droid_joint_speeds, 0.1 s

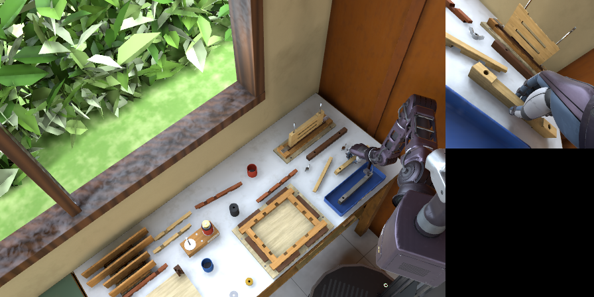R joints 30 82 -111 98 -40 -48 156, 246 -472 841, 12 -7 -99, 86 -49 14, 12, tips 13 28 106, 18 52 104, 4 52 102, -8 34 55, -18 32 50. Torso joints 816. Base. Camera 287 491 2397, 27 -46 -85, -92 -37 -10

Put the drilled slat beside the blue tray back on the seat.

[0.00, 0.00, 0.00, -0.01, 0.00, 0.01, 0.01, 1.00, 0.000, 0.000, 0.000, 0.000, 0.000, 0.000, 0.000, 0.000, 0.000, 0.000, 0.000, 0.000, 0.000, 0.000, 0.000, -0.001, 0.000, 0.000, 0.00]
